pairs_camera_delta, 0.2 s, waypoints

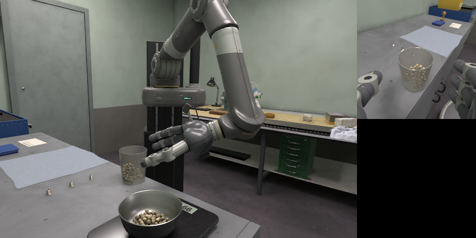R -71 99 664, -93 34 14, 8 -17 98, 125, tips 0 -75 176, 30 74 179, 0 74 179, -30 74 178. Camera 1206, 2 -98 -18

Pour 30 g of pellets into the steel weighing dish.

position x=+33 y=-25 z=-7 rotation rx=+0.0 ry=+0.0 rz=+0.1 grip=+4 thumb thumb_x=+0 thumb_y=-3 thumb_z=+0 index index_x=+0 index_y=+1 index_z=+0 middle middle_x=+0 middle_y=+2 middle_z=+0 ring ring_x=+0 ring_y=+2 ring_z=+0
